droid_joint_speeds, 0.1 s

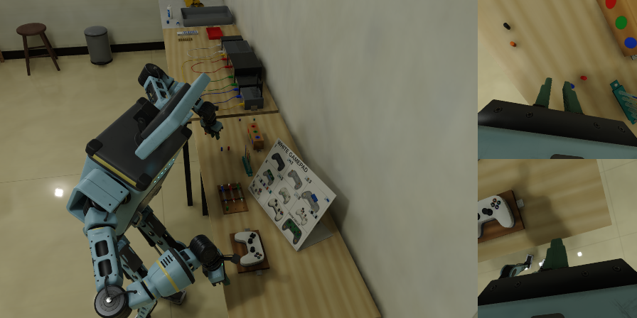R joints 86 51 -60 117 -115 85 29, 512 -215 123, 31 17 -93, 49 -87 0, 0. L joints 96 144 -105 137 -120 56 82, 94 599 82, 6 32 -95, 98 -21 -1, 23. Torso joints 406. Base. Camera 834 -958 1364, -28 72 -64, 93 38 2

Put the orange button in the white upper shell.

[0.05, 0.00, 0.03, 0.02, 0.03, 0.05, 0.01, 1.00, -0.92, 0.04, -0.07, -0.23, -0.09, -0.84, 0.79, 0.79, -0.018, 0.000, 0.000, 0.00]
